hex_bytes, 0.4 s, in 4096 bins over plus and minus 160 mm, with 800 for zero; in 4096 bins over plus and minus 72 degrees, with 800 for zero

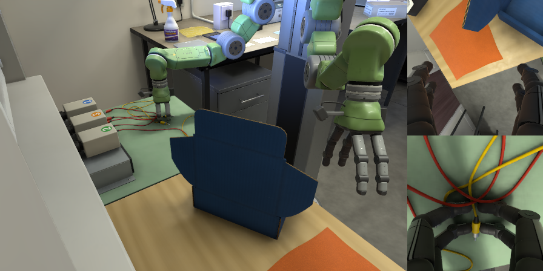R -183 621 1067, 0 100 -3, -17 3 98, 6, tips 19 -11 131, 18 11 131, -18 13 131, -18 -12 131. L 291 399 452, -4 94 -34, -3 34 94, 126, tips 18 74 147, 18 -74 147, -18 -74 147, -18 74 147. Base. Camera 619, -1 55 83, 100 2 0

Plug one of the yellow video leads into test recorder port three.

800800800800800800FFF8008468028007AC7FA8008157F88007F17F7800800800800800800000800800800800800800800800800800800800800800800
